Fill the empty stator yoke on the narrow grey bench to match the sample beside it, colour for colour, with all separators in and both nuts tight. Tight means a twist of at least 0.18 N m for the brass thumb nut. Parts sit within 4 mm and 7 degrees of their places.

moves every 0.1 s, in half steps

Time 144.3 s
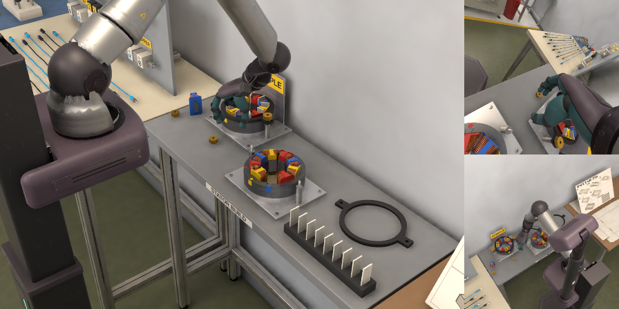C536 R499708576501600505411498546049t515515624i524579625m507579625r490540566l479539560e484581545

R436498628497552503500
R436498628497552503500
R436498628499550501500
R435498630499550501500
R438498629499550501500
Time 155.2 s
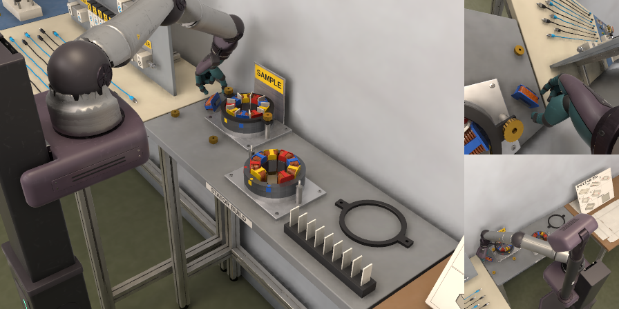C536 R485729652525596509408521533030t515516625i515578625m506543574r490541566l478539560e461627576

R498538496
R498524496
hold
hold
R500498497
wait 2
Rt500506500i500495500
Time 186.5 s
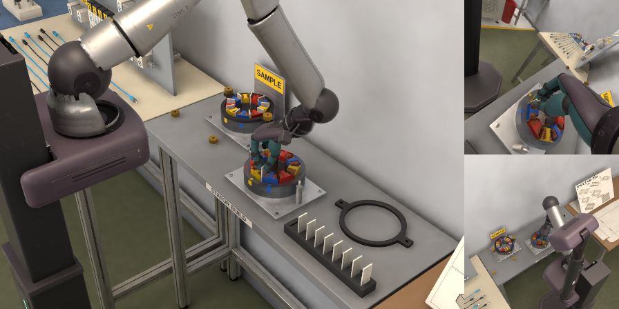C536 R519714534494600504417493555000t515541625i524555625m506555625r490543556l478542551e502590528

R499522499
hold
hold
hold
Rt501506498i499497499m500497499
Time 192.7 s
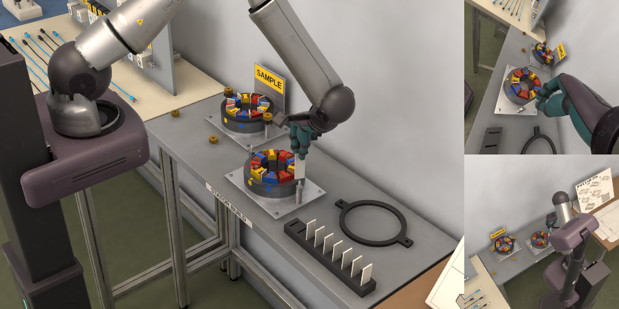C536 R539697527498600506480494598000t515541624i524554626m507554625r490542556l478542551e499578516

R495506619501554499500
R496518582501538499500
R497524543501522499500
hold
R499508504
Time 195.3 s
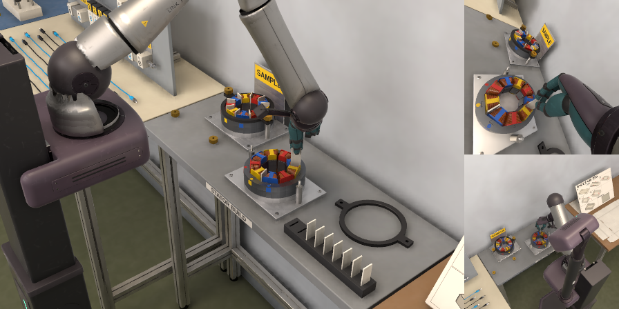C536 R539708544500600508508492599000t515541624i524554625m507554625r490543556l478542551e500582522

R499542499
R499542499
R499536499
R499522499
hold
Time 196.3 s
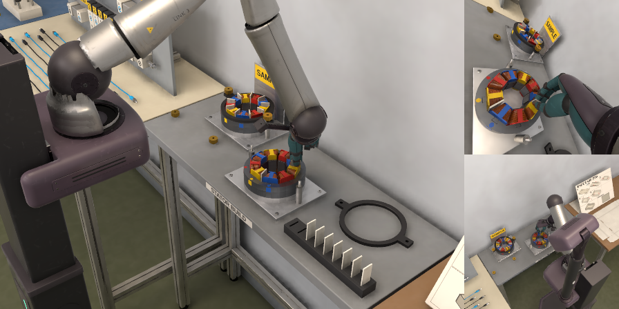C536 R539717544500600508508492599000t515540624i523555625m506554625r490543556l478542551e503589523

Rt500497500i500503500m500503500
Rt500495500i500505500m500505500
Rt500492500i500506500m500507500r500498504l500498503
Rt500492500i500503500m500504500l500499504
Rt500491500r500498507l500499504
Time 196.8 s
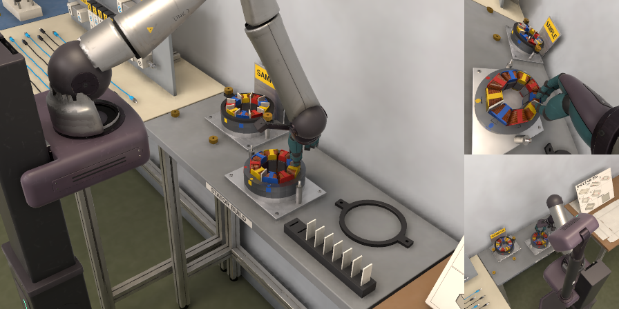C536 R539716544500600508508492599010t515536623i523561625m506561625r490542559l478541554e503589523

R498496496t500492501r500499504
R498480496t500492501r500500504l501498504
R499464489500498500500t500492502r500500502
R502454456500484500500t500499501r500500502
R505458416499468499500t500503500r500500502l500500502
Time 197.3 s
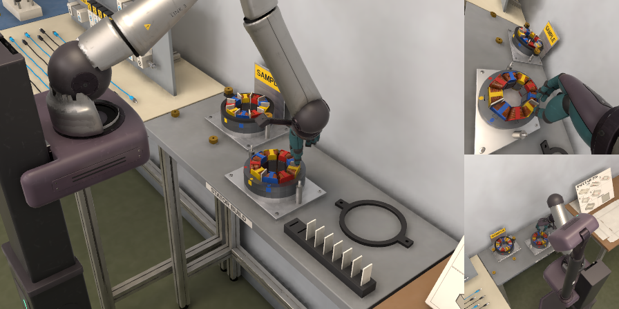C536 R539711540500600508503492600017t515529625i523560625m506561625r490541565l479539558e502585522

R509472376499452499500t500505500e523510448
R512486355500444500500r500499501e534528439
R513496345500440500500e539542436
R513500342499438501500e539550438
R512502346499440501500
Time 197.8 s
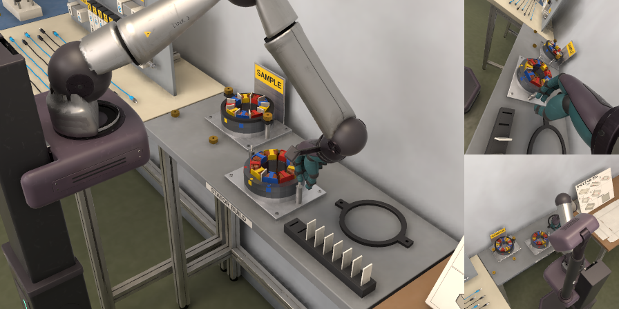C536 R542708509498600507462493592013t515533624i523560625m506561625r490540566l478539559e508590510

R511506356499444501500
R506528395500458500500
R502550435500474500500
R498560472
R498556490
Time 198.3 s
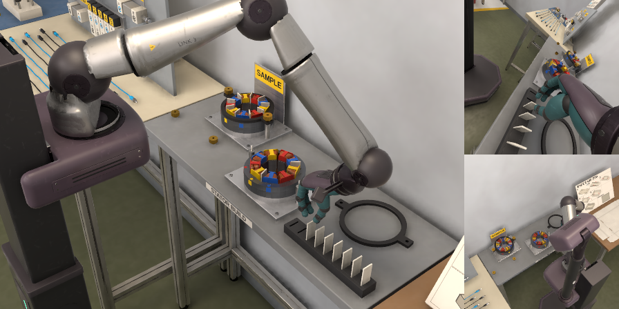C536 R543717491495600506441492581013t515533624i523560625m506561625r490540566l478539559e514602501

R499536499499498499500
hold
hold
hold
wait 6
Rt500505500i500496500m500496500
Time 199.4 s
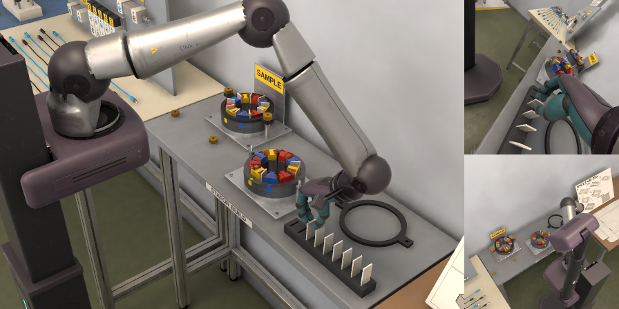C536 R543720491496600506441493580012t515533624i523560625m506561625r490540566l478539559e515606501

hold
Rt500505500i500496500m500496500
Rt500505500i500496500m500496500
Rt500505500i500496500m500496500
Ri500496500m500495500
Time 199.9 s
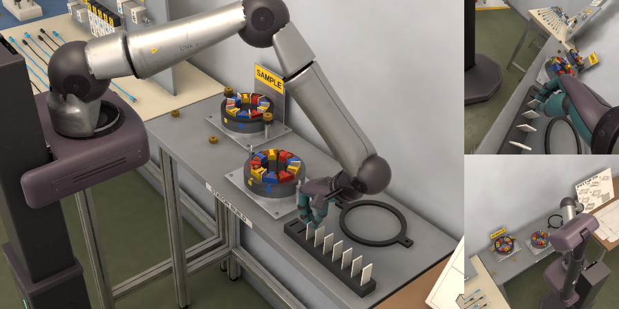C536 R543720491496600506441493580001t515539625i524555625m506555625r490540566l478539559e515606501

Rt500504499i500499500m500499500
Rt501508497i499498499m500498498r500501499l501500499
R497500500t501513495i499496498m499496497r500500497l501500497
hold
Rt501512496i499494498m499494498r500500497l501500497
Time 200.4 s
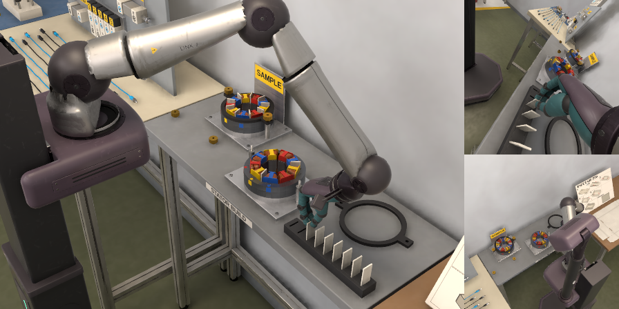C536 R543720491496600506441493580000t515541624i524555625m506555625r490540563l479539557e515606501

Rr500500497l501500498
Rm500494497r500500497l500500498
Rr500500497l500500498
R497496500
R497482500r500501497l500501498
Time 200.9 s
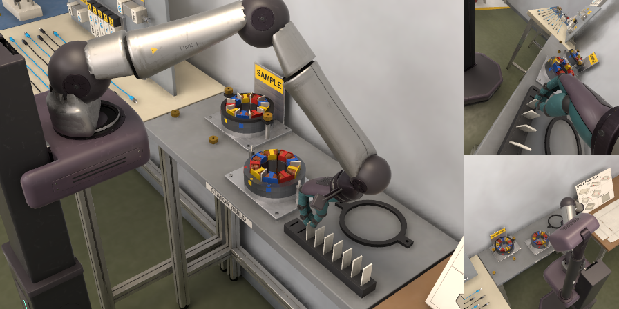C536 R543720492496600506441493580000t515541625i524555625m506555625r491540559l479539554e515606501

R497462500
R497432500
R497408503r499501499l500501499
R489394515500504500500e468418514
R478398534500508500500e459412522
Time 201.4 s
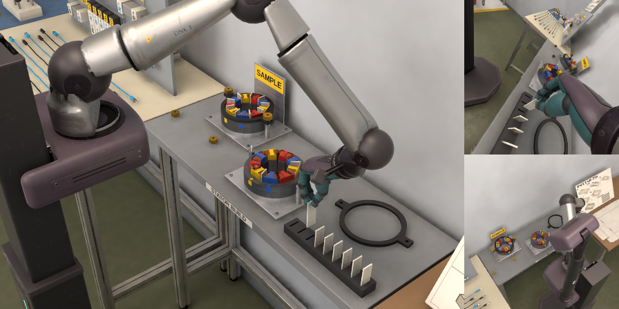C536 R542703493496600506442493581000t515541625i524555625m506555625r490541557l478541552e511595503

R455428568500514500500r500501499l500501499e454416536
R437462600500520500500
R423488622501524501500
R419496629501526501500
R419498629500526500500
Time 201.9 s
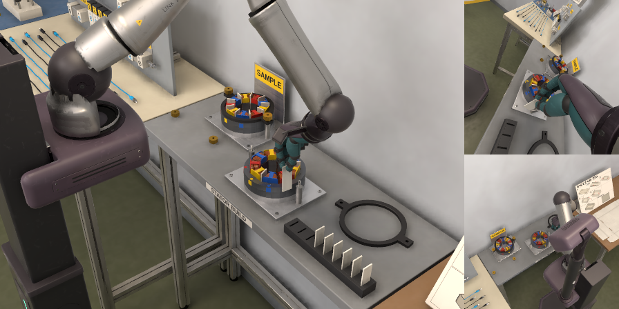C536 R531697513497600506453493588000t515541625i524555625m506555625r490542556l478542551e501579513

R420498627500526500500
R420498625500526500500
R425500616501526501500
R444512587500520500500
R463522553500512500500
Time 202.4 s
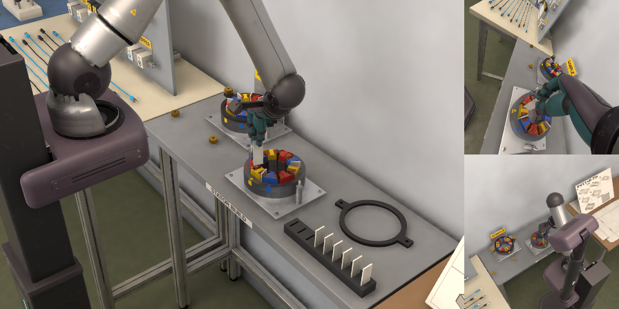C536 R514698540498600506472494596000t515541625i524555625m506555625r490542556l478542551e490570524

R483522522
R493512507
hold
hold
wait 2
Ri499493497m499495498r500501499
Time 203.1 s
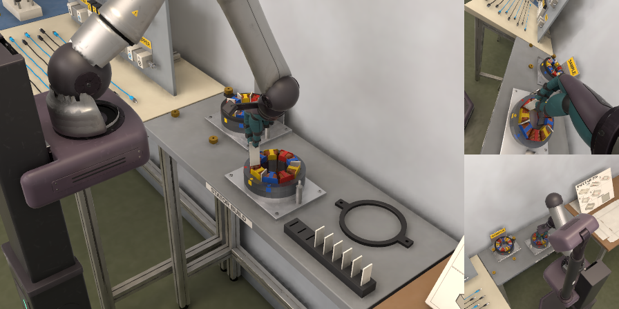C536 R513700542498600506473493596000t515541625i524555625m506555625r490542556l478542551e490571525

hold
hold
R500504497499496501500
R501510499499492501500
R501520499
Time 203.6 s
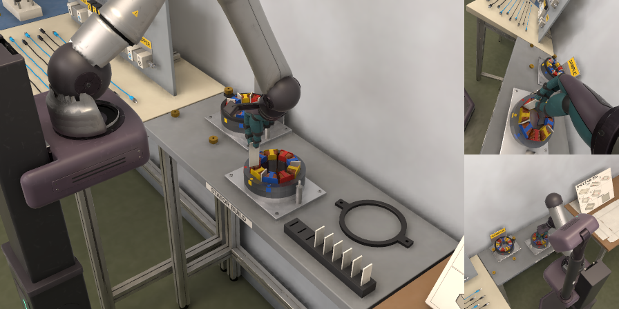C536 R513701542498600506471494595000t515541625i524554625m506555625r490543556l478542551e490572525

R500526497499496501500
R500528497
R499524499
R499516499
R499508499
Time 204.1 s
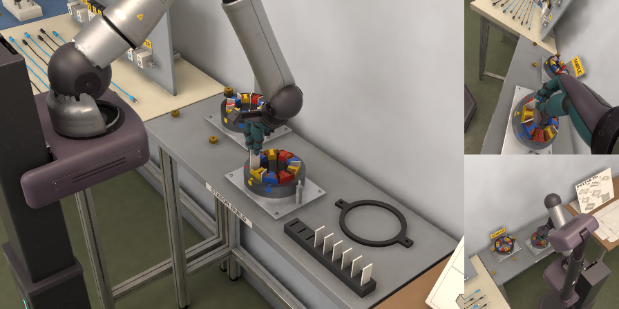C536 R514706542497600505469494595000t515541625i524554625m506555625r490543556l478542551e494577527

hold
hold
hold
R499510499
R499522499
R499536499
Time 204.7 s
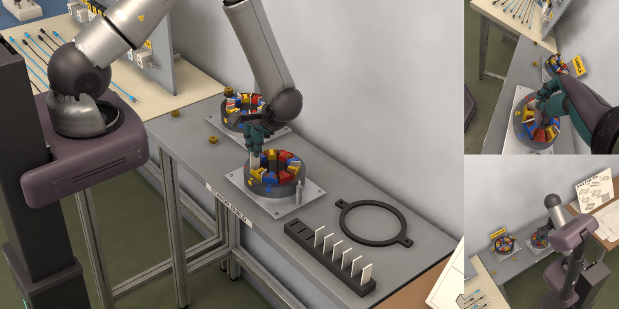C536 R514708542497600505469494595000t515541625i524554625m506555625r490543556l478542551e495578527

R499542499
R499542499
R499536499
R499522499
hold
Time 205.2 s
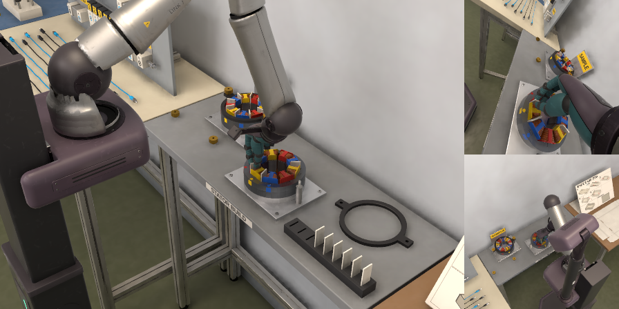C536 R514716542497600505469494595000t515541625i524554625m506555625r490543556l478542551e499585527

hold
hold
Rt501506498i499497499m500497499
Rt500501500i500499500m500500501
Rt500498500i500502500m500502500
Rt500496500i500504500m500505500
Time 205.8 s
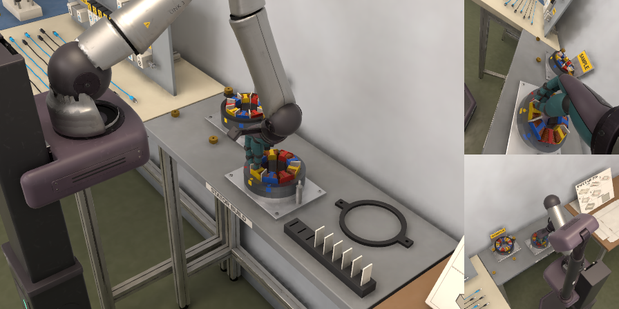C536 R514716542497600505469494595000t515539625i524555625m506554625r490543556l478542551e499585527

Rt500493499i500507500m500508500r500499502l500499501
Rt500492499i500507500m500508500r500498506l500500503
Rt500492500i500507500r500499504l500499504
Rt500493500i499505500m501502500r500497504l501498506
R500490497t500493501i499500500m501498500r500499505
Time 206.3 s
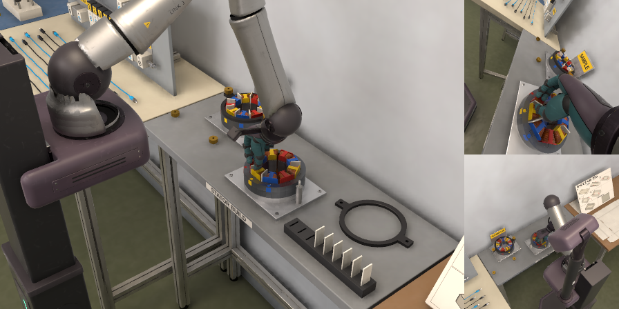C536 R513717542497600505469494595013t515535623i524563625m506563625r490541560l478541554e499585527

R500472497i500497500l500500502
R512458478500496500500t500497501r500501503l500500502
R530454446500492500500t500502501r500500502
R552464409501486499500t500504500r500500501
R569480384501482499500e535518446
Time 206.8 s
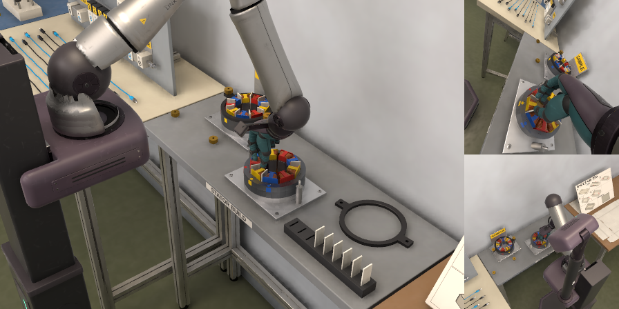C536 R518709535497600505466494594015t515531624i524561625m507561625r490540566l478539559e498581524

R575492371501478501500t500502500e545534438
R579498367501478501500
R578500366500478500500
R576500367500480500500
R575500369500480500500
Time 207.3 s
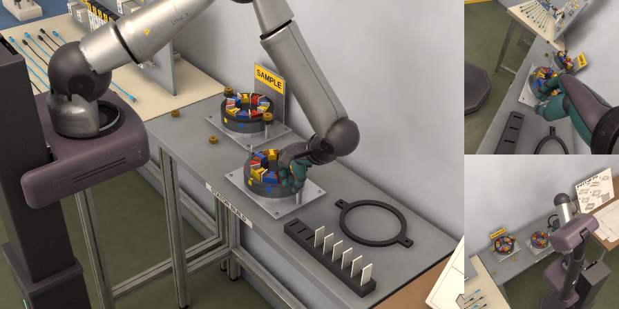C536 R535709507496600506451493587013t515533624i524561625m507561625r490540566l478539559e508590510

R574504370500480500500
R562518392501482499500
R540542428501488499500
R519556464
R505558488499498499500
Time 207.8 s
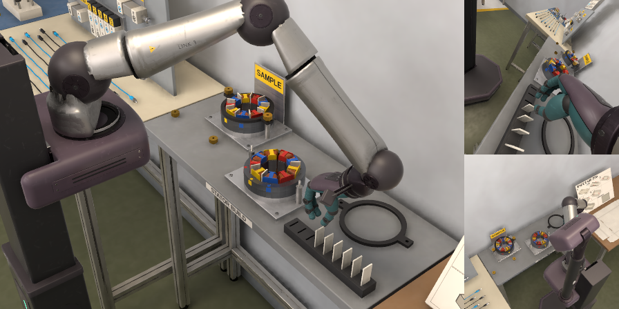C536 R546713487495600506442492581013t515533624i524561625m507561625r490540566l478539559e515605498

R500544497
hold
R497508500
hold
hold
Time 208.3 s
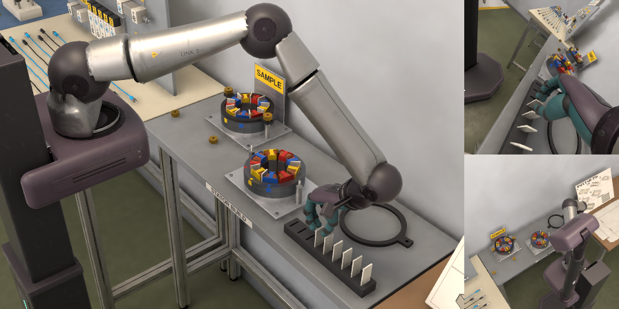C536 R547720486496600506441493581013t515533624i524561625m507561625r490540566l478539559e516610497

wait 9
Rt500505500i500496501m500496501
hold
Rt500505500i500495500m500495500
Rt500505500i500493500m500494500
Rt500505500i500493500m500494500
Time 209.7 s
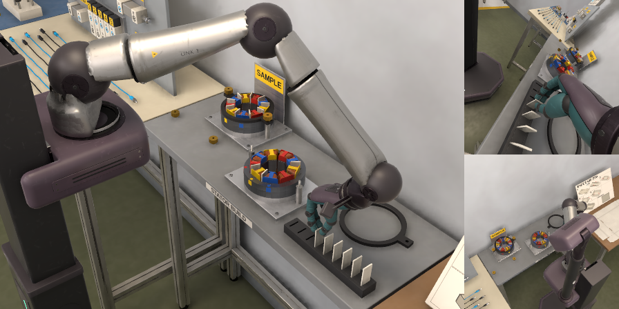C536 R547720486496600506441493581003t515538625i524556626m507556625r490540566l478539559e516610497

Ri500496500m500497500
Rt500505498i499497498m499499498
Rt501510495i498496497m499497497r500500498l501500498
Rt501513495i498496497m499496497r500500497
Rl501500497
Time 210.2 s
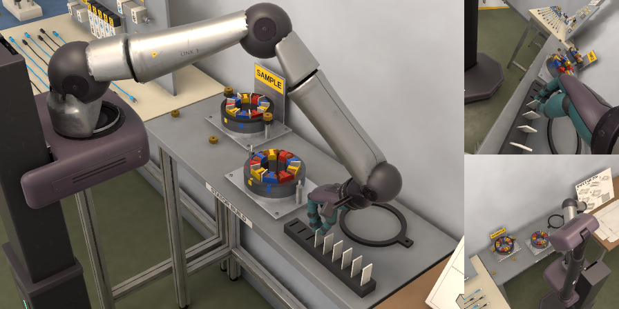C536 R547720486496600506441493581000t515540624i524553626m506554625r490540564l479539558e516610497

Ri499494497m500495498r500500497
Ri499493498r500500497l500500498
Rr500500497l500500498
hold
R497490500r500500497l500501498
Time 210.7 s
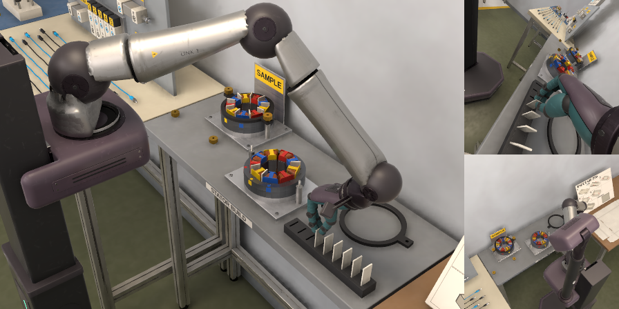C536 R547720486496600506441493581000t515540624i524553626m507554625r491540560l479540554e516610497

R497476500
R499450501
R497424500t502512496r500501498l500501498e485442505
R496402507
R494392519
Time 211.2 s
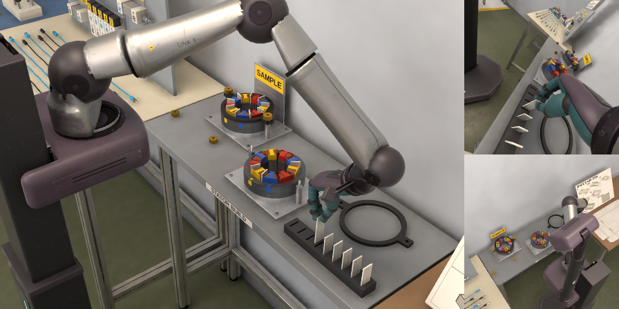C536 R547709486496600506441493581000t515540624i524553626m507554625r491540557l478541552e513601498

R490408550r499502499
R484442590
R477474624
R474492640
R474496643
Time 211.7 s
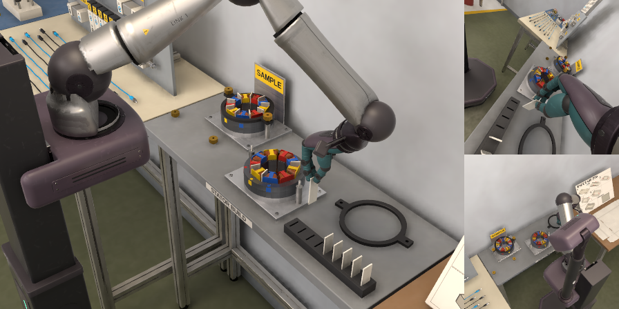C536 R544697505496600506441493581000t515540624i524553626m507554625r490542556l478541551e507589511

R474496643e468476565
R474498643e468480563
R474498643e468484560
R472500642
R475498639
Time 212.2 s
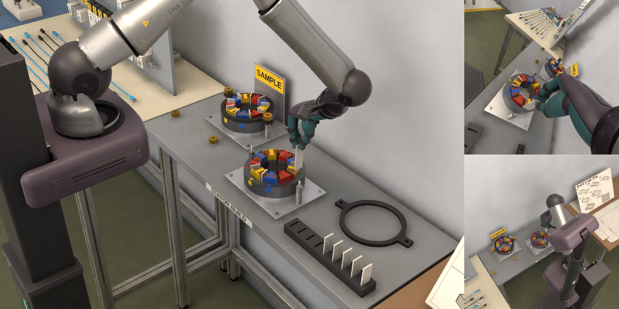C536 R540697533496600505441493581000t515540624i524553626m507554625r490542556l478541551e500585525

R478506614
R486518579
R491522540
R497516516
hold
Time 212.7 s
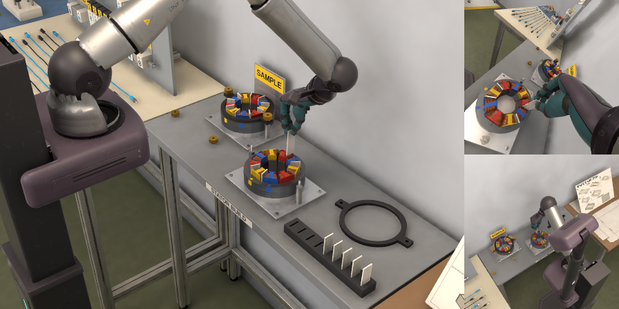C536 R536700553496600505441493581000t515540624i524553626m507554625r490542556l478541551e498586532

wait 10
R500498497
hold
hold
R498504496503506497500
R497510495505510494500
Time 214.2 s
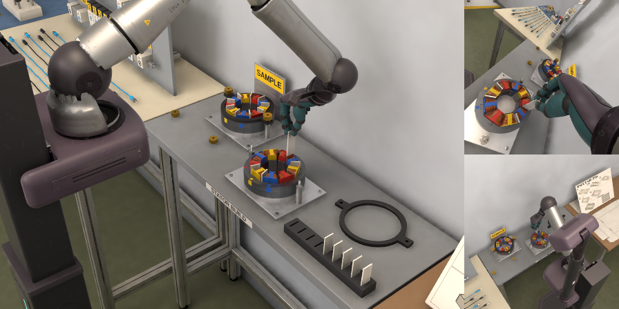C536 R536700553496600506442493581000t515540624i524553626m507554625r490542556l478541551e498587532

R497518495507510495500
R497524495505506497500
R499528499
R499526499501500499500
R499518499
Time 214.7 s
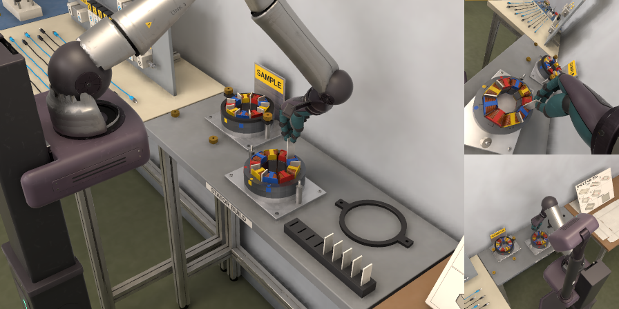C536 R536705552499600509446492583000t515540624i524553626m507554625r490542556l478541551e500589531

hold
R499502499
hold
hold
R499508499
R499520499
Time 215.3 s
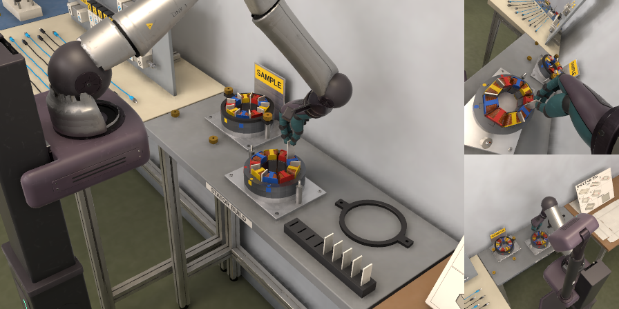C536 R536707552499600509445492583000t515540624i524553626m507554625r490542556l478541551e500590531

R499536499
R499544499
R499542499
R499534499
R499522499
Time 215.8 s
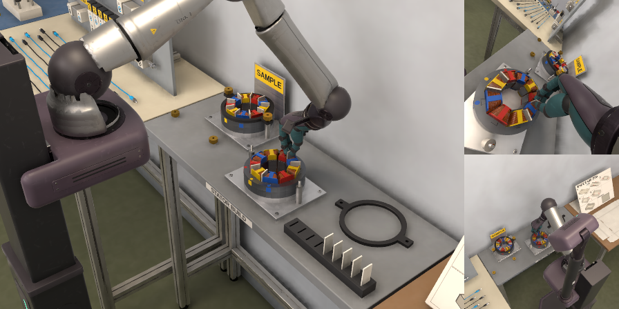C536 R536715553499600509445492583000t515540624i524553626m507554625r490542556l478541551e503596531

hold
hold
hold
Rt502509497i498495498m499496498r500501500
Rt501503499i499498499m500499499
Rt500499500i500501500m500501500r500499500
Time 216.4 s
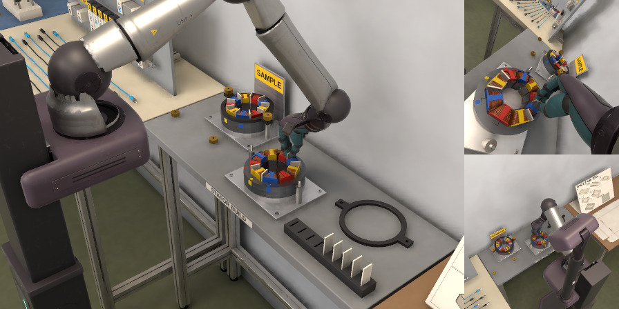C536 R536717553499600509445492583000t515540624i524554626m507555625r490543556l478541551e503597531

Rt500497500i500503500m500503500r500499500
Rt500495500i500505500m500505500
Rt500492500i500509500m500506500r500500503l500499501
Rt500491501i500509500m500504500r500499504l501498505
Rt500490501r500499507l500499504
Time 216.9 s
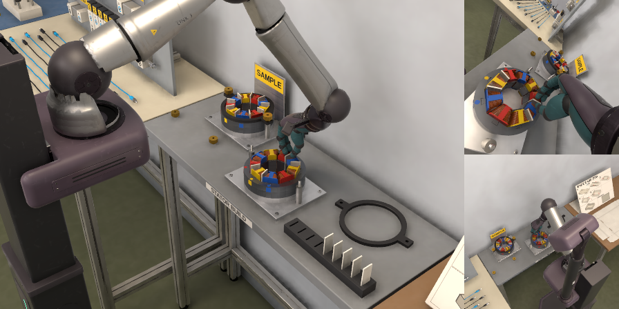C536 R536717553499600509445492583009t515537623i524561625m507561625r490541560l479540554e503597531

R498498496t500491501i500506500l500499503
R500484494t500490501i500503500m500499500r500500504l500500502
R502466489t501491502i500499500r500500502
R508454459t501495502i500497500r500500502l501500502
R514454424499498501500t500503500i500496500
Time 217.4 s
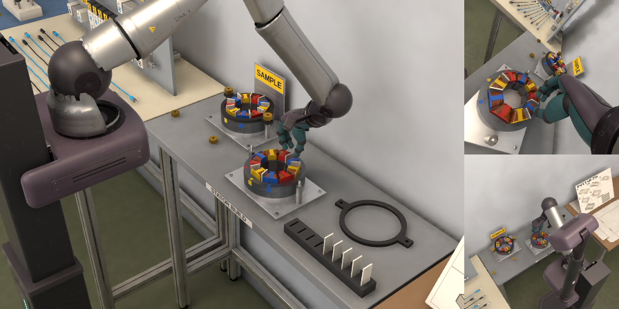C536 R537712551499600509445492583020t515527625i524563625m507560625r490541565l478540557e502593530

R522468388t500505500l500500502e518488447
R527484368499496501500t500505499
R529496357499496501500t500503500
R529500354
R528500355497496503500
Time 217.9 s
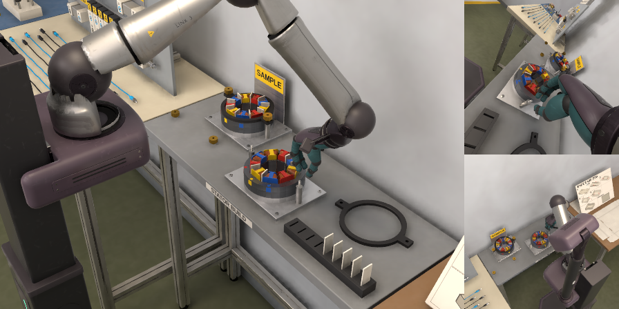C536 R543708521498600508443492582013t515533624i524561625m507560625r490541566l478540559e507594518

R528498355
R528500355496496502500
R529500357
R528504358497498500500
R524510368499498501500e521548420
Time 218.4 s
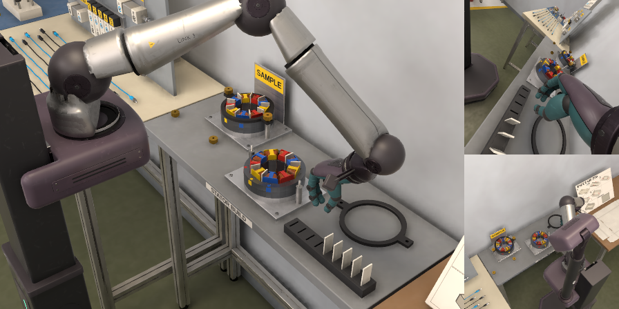C536 R549709493497600507442493581012t515533624i524561625m507560625r490541566l478540559e513601502

R518530406499498501500e518554435
R508550446e515556457
R502558480e512552478
R500552494e507542493
R497532500499500499500e505526497
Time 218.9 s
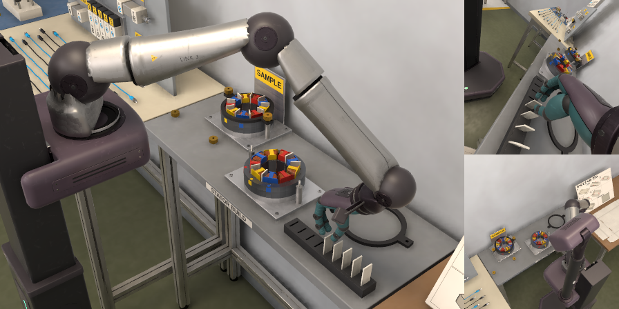C536 R551719480496600506441492581012t515533624i524561625m507560625r490541566l478540559e516612493

Re503512500
R497502500
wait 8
R497498503
hold
hold
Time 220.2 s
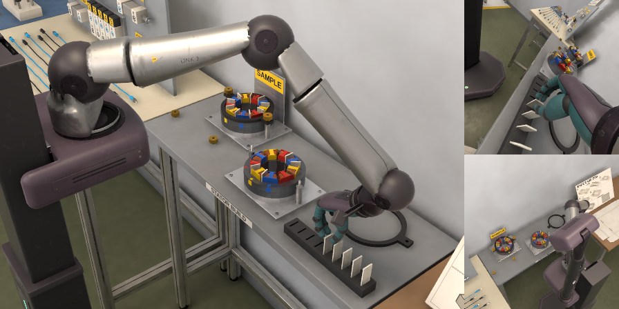C536 R551720480496600506441493581012t515533624i524561625m507560625r490541566l478540559e517614493

hold
hold
Rt500505500i500496500m500495500
hold
Rt500505500i500496500m500495500
Rt500505500i500496500m500495500
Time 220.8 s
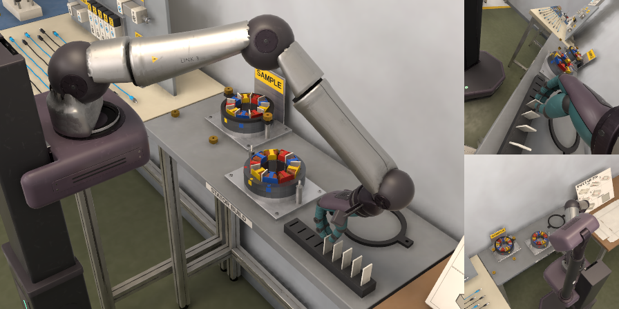C536 R551720480496600506441493581004t515538625i524557625m507556625r490541566l478540559e517614493

Rt500505500i500496500m500495500
Rt499500500i500495500m499500500
Rt500503499i500499500m499498499
Rt500508497i499498499m499496498
Rt501513495i499498498m500494497r500500497l501500498
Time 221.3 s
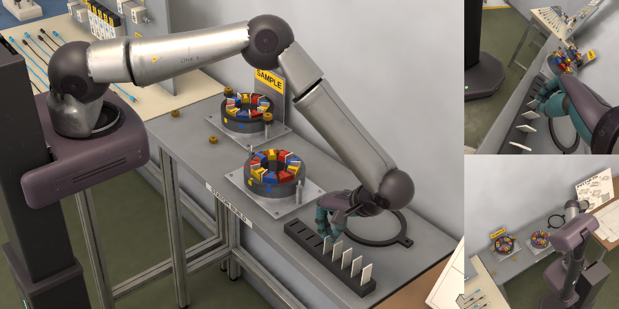C536 R551720480496600506441493581000t515539625i524554625m506554626r490541566l478540559e517613493

Rt501514495i499496498m500494497
Ri499495498r500500497l501501497
Rt501512496r500500497
Rl500500498
Rr500500497l500500498
R497488500
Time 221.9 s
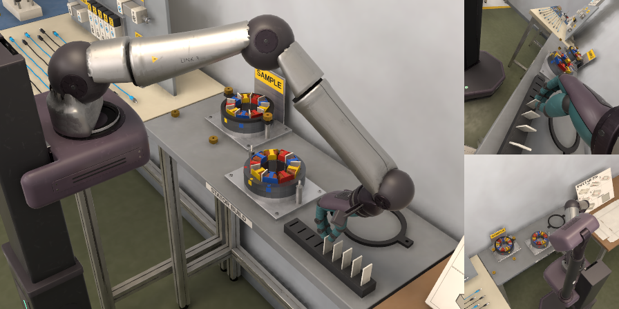C536 R551720480496600506441493581000t515540624i524554625m507554625r490540560l479540554e517614493

R497472500r500501497l500501498
R497444500
R497414500
R493396510500508500500m499493497r500501498l500501498
R488394532500522500500
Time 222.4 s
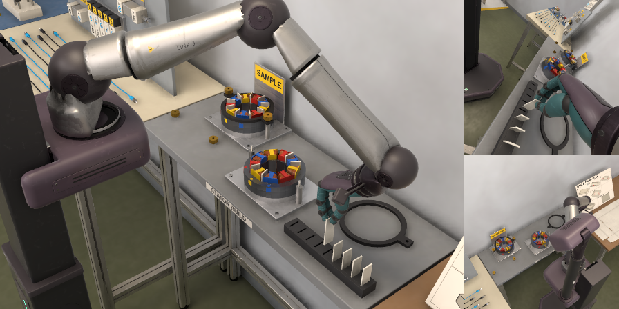C536 R551707480496600506442493581000t515540624i524554625m506553625r490541557l478541552e514604495

R477416565497546500500
R467450602497572500500r499501499e450394552
R457478631497592500500
R453492646500602500500
R453496648501606499500
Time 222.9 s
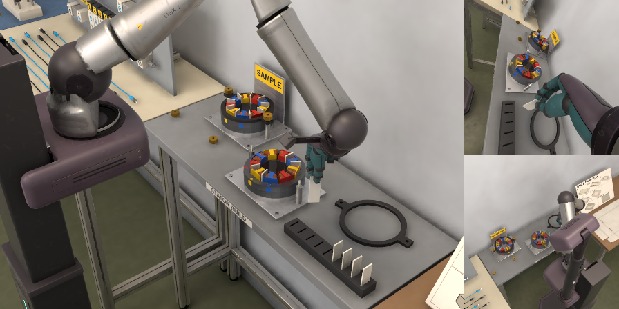C536 R544697505500600505498495600000t515540624i524554625m506553625r490543556l478542551e504582507

R451498647501608499500
R452498640501604499500
R453498630503598500500
R460506601501578501500
R471520565500552500500
